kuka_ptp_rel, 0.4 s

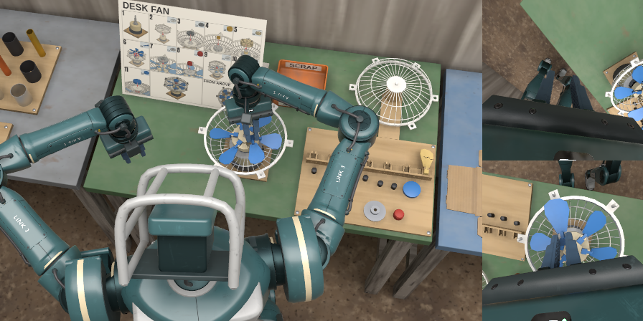R joints 96 36 -95 89 -70 101 -130, 439 -174 171, -34 -2 -94, -7 100 1, 11. L joints 117 37 -106 111 -70 84 -91, 406 126 228, 1 1 -100, 33 -94 0, 29. Torso joints 383. Base. Camera -296 -85 1574, 43 -3 -90, -15 -99 -4

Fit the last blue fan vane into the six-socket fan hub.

R: PTP_REL {A1 -1.44, A2 -2.00, A3 -0.35, A4 -0.59, A5 -1.98, A6 -0.39, A7 -4.77}
R: GRIP(0.2)
